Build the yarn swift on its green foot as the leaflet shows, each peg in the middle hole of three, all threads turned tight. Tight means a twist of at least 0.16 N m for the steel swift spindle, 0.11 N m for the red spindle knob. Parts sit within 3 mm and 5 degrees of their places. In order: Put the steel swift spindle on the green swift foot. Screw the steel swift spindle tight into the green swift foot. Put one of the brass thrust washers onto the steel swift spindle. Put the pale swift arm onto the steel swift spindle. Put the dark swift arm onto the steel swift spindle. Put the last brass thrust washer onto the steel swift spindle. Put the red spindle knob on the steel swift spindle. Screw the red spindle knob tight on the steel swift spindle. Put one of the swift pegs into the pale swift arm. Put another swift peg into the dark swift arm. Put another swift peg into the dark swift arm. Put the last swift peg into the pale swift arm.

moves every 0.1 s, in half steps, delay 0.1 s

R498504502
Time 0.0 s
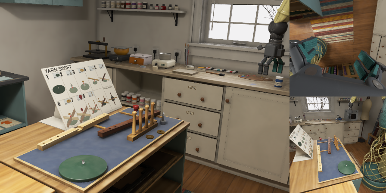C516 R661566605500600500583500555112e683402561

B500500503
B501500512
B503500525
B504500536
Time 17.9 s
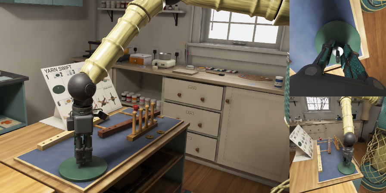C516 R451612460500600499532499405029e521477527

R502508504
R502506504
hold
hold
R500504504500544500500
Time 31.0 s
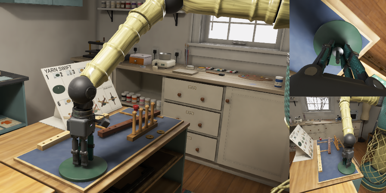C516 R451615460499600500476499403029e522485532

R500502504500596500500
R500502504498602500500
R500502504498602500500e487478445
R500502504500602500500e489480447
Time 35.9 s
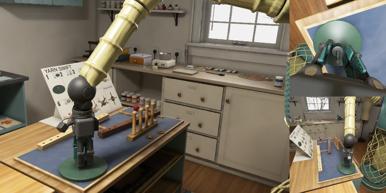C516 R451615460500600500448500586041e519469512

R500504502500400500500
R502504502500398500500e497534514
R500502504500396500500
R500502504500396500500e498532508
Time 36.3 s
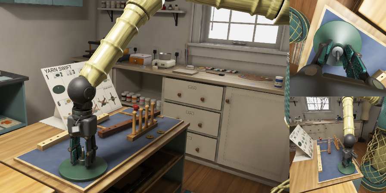C516 R451615460500600500403500525041e520475520

R500502502500398500500
R502504500500398500500e496532500
R502504502500398500500
R500502502500398502500e496530498
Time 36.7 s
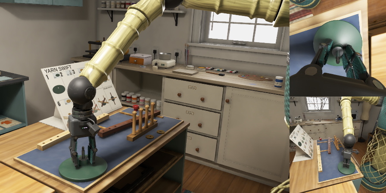C516 R451615460500600500414500448041e521481527

R500502502500398500500
R502502502500396500476
R500502502500424500500e495520488
R500504502500468500500
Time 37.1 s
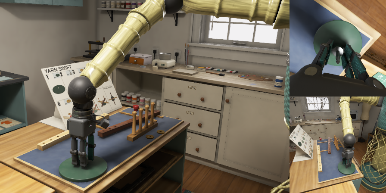C516 R451615460499600500468500405037e522485532

hold
R500504502500504500500
R500504502500532500500
R500504502498572500500e486492457
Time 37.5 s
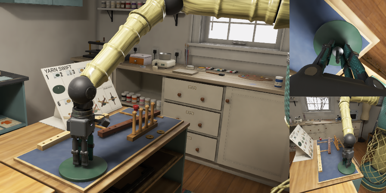C516 R451615460499600500477500403029e522487533

R500504502498596500500
R500504504498602500500e487486453
R500504502500602500500
R500504504500604500500e489482449
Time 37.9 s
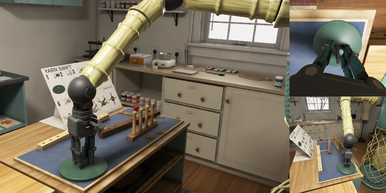C516 R451615460500600500419500442029e521482529

R500504502498606500500
R500504504498606500500
R500504504500606500500e489478439
R500504504500606500500
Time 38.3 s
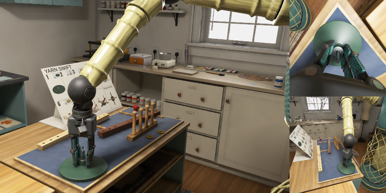C516 R451615460500600499402500519029e520477523

R500504504500608500500e490480433
R500504504500608500500
R500504504500606500500
R500504504500606498500e492484427
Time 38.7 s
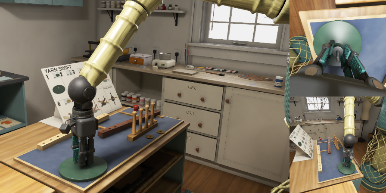C516 R451615460500600499447500585029e519471515

R500504504500606498500
R500504504498606500500
R500502504498608500500e496486424
R500502504500608500500
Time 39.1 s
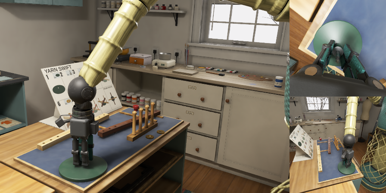C516 R451615460500600499516501599029e519465504

R500502504500606500500
R500502504498606500500e500494422
R500502504498606500500
R500502504500606500500
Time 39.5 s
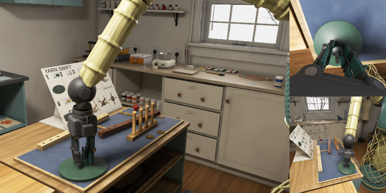C516 R451615460500600499589501546029e519461492

R500502504500596500500e502502428
R498502504500576500500e500506458
R498502504500550500500e500508472
R498502504500524500500
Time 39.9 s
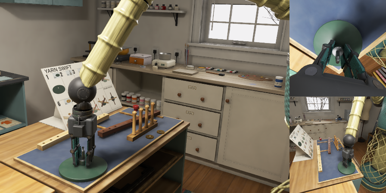C516 R451615460500600499599500483029e520460484

hold
hold
R500502502
hold
